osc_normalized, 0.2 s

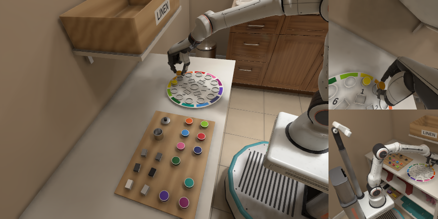R 701 -44 861, 1 1 -100, 100 -6 1, 13, tips 22 43 176, 22 92 177, 10 64 89, -14 61 80, -31 59 72. Camera 282 663 1438, 43 -54 -72, -85 -52 -11

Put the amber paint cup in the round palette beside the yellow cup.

[-0.016, -0.001, -0.041, 0.000, 0.000, 0.000, 1.00, 0.000, 0.000, 0.000, 0.000, 0.000, 0.000, 0.000, 0.000, 0.000, 0.000, 0.000, 0.000, 0.000, 0.000, 0.000]
